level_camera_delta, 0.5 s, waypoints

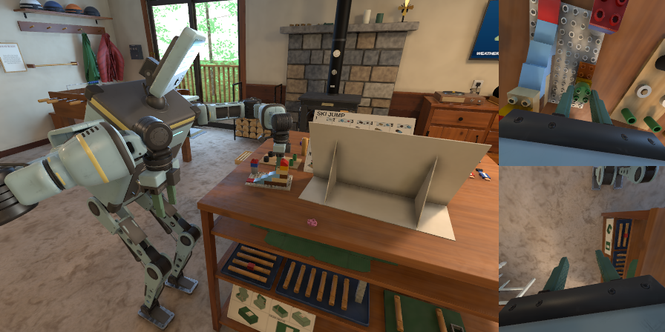R -227 390 568, 0 100 1, 24 -1 97, 50. L 132 488 1017, 0 100 0, 24 0 97, 30. Base. Camera 540, 0 43 90, 100 0 0

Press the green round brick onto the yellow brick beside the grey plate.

L501512500500500500470
